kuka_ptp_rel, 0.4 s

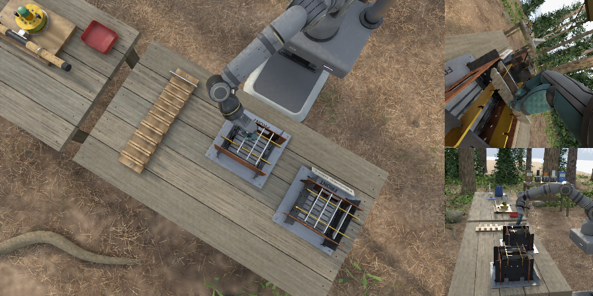R joints 12 46 -10 64 58 79 -129, 595 -24 963, 29 15 -95, 2 99 16, 0, tips 13 35 104, 18 44 106, 5 45 105. Torso joints 526. Base. Camera 791 -4 1919, -12 -7 -99, -51 86 0

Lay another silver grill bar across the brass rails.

PTP_REL {A1 -0.02, A2 -0.14, A3 0.02, A4 0.35, A5 0.00, A6 -0.13, A7 -0.16}
SET_middle({middle_x 0.1, middle_y -1.8, middle_z -1.5})
